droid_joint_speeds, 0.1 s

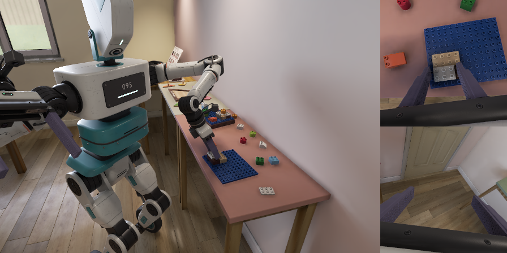R joints -18 70 78 143 -94 99 13, 357 -409 318, 82 -7 -56, 14 -94 31, 128. L joints 101 26 -109 114 -104 93 140, 444 166 45, 26 35 -90, 80 -60 0, 57. Torso joints 292. Base. Camera 775 -547 554, -48 76 -44, 85 53 0

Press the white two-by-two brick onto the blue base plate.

[0.00, 0.00, 0.00, 0.01, -0.01, 0.00, 0.01, 0.00, 0.23, 0.21, -0.03, 0.18, 0.10, -0.04, -0.21, 0.56, 0.004, 0.000, 0.000, 0.00]
